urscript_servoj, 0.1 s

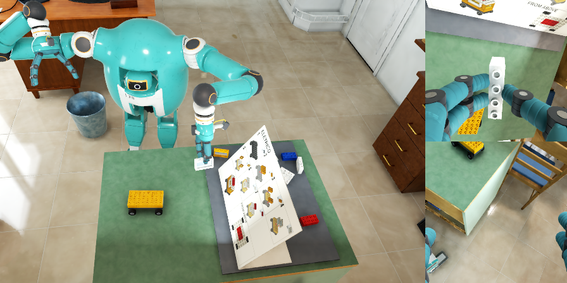R joints 45 84 32 141 -68 101 -69, 306 -260 1193, 57 29 -77, 68 -69 25, 126, tips 0 -75 146, 12 74 147, -12 74 147. L joints 91 69 -49 89 -97 104 57, 555 309 1111, 25 7 -97, 92 30 26, 9, tips 0 13 145, 12 -13 146, -12 -13 146. Torso joints 468. Base. Camera 1227 301 1964, -66 3 -75, -4 100 8
servoj([0.7847, 1.4625, 0.5632, 2.4605, -1.1910, 1.7668, -1.2074]) # right
rq_move(0) # right
set_thumb([0.000, -0.075, 0.146]) # right
set_index([0.012, 0.074, 0.147]) # right
set_middle([-0.012, 0.074, 0.147]) # right
servoj([1.5912, 1.1995, -0.8515, 1.5537, -1.6931, 1.8076, 0.9950]) # left
rq_move(236) # left
set_thumb([0.000, 0.013, 0.145]) # left
set_index([0.012, -0.013, 0.146]) # left
set_middle([-0.012, -0.013, 0.146]) # left
set_torso([0.468])
set_base([0.000, 0.000, 0.0000])

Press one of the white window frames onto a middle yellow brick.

servoj([0.7828, 1.4601, 0.5628, 2.4608, -1.1925, 1.7668, -1.2082]) # right
servoj([1.6387, 1.0973, -0.9515, 1.5099, -1.6456, 1.7889, 1.0073]) # left
rq_move(255) # left
set_thumb([0.000, -0.013, 0.130]) # left
set_index([0.012, 0.009, 0.136]) # left
set_middle([-0.012, 0.009, 0.136]) # left
set_base([0.000, 0.000, -0.0001])
